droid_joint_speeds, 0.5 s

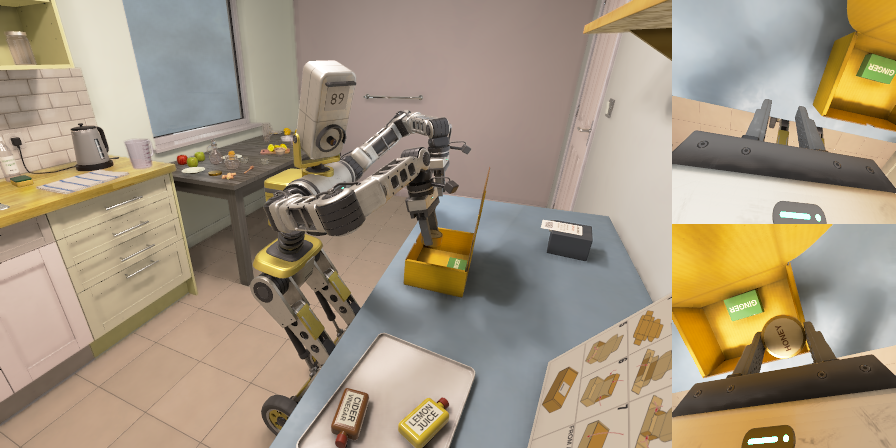R joints 111 33 -86 108 -85 95 -102, 434 -97 1000, 29 -1 -96, -6 -100 -1, 54. L joints 138 50 -114 111 116 -89 57, 397 211 1024, 14 1 -99, 2 -100 0, 35. Torso joints 300. Base. Camera 584 -982 1434, -40 82 -42, 90 43 -2

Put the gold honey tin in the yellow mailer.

[-0.18, -0.48, -0.20, -0.12, -0.27, -0.25, 0.22, 0.54, 0.00, -0.01, 0.00, -0.01, 0.00, 0.00, 0.00, 0.69, -0.002, 0.000, 0.000, 0.000]
